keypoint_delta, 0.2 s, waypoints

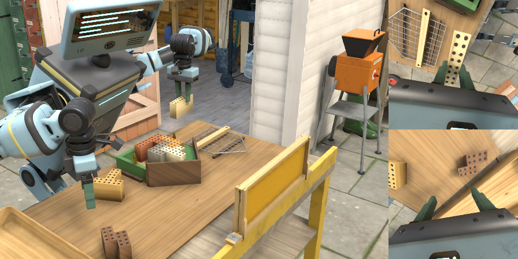R -268 594 902, 0 100 0, 34 0 -94, 83. L -47 586 1535, 0 100 0, -86 0 51, 28. Base. Camera 754, 0 42 91, 100 1 0

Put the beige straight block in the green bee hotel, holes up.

R500500500 L482500468505499489493500511 B500500500
